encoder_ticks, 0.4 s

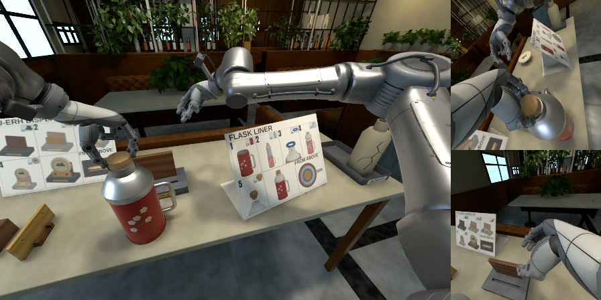R joints 101 62 -82 112 76 -40 97, 684 -21 313, -2 64 -77, 100 4 1, 40, tips 14 22 134, 26 78 135, 7 79 135, -11 43 72. L joints 135 78 -114 131 111 -38 20, 527 144 283, 0 1 -100, -62 78 1, 42, tips 14 -20 134, 26 -79 136, 6 -78 135, -11 -47 60. Torso joints 622. Base. Camera 141 -22 520, 81 -21 -55, -25 -97 0
3193,2752,1111,3319,2911,1589,3154,40,14,22,134,26,78,135,7,79,135,-11,43,72,3580,2930,753,3536,3306,1614,2278,42,14,-20,134,26,-79,136,6,-78,135,-11,-47,60,622,0,0,2048

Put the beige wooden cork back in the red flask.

3194,2752,1111,3319,2912,1588,3154,41,14,22,134,26,78,135,7,78,135,-11,43,72,3580,2931,754,3537,3306,1613,2279,44,14,-19,134,26,-80,136,6,-79,135,-11,-46,61,622,0,0,2048
